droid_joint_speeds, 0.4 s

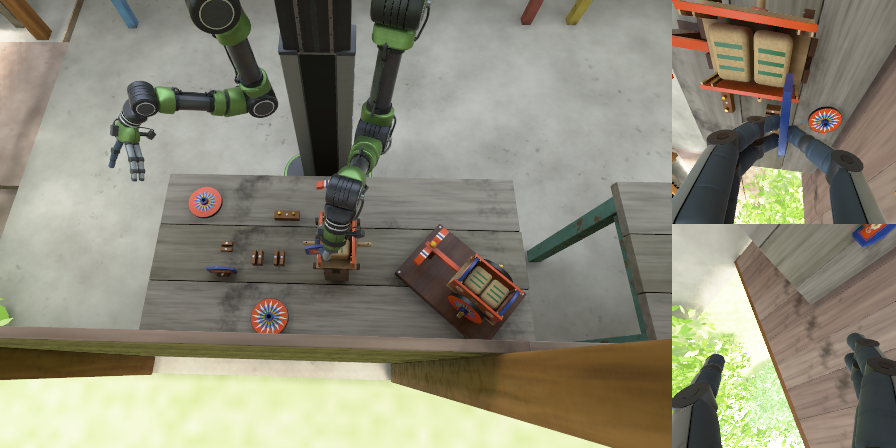R joints 67 -12 132 1 -72 -100, 334 -577 261, 78 -20 -59, 46 83 32, 126, tips 0 -75 146, 12 74 147, -12 74 147. L joints -16 16 112 0 -87 -155, 565 41 268, -1 -29 -96, 100 5 -3, 3, tips 0 10 145, 12 -10 146, -12 -10 147. Torso joints 728. Base. Camera 882 109 1302, -35 -3 -94, -3 100 -2

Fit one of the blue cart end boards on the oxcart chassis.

[0.00, 0.00, 0.00, 0.00, 0.00, 0.00, 0.00, 0.000, 0.000, 0.000, 0.000, 0.000, 0.000, 0.000, 0.000, 0.000, 0.11, -0.07, -0.04, 0.09, 0.14, -0.16, 1.00, 0.000, 0.000, 0.000, 0.000, 0.000, 0.000, 0.000, 0.000, 0.000, 0.000, 0.000, 0.000, 0.000]
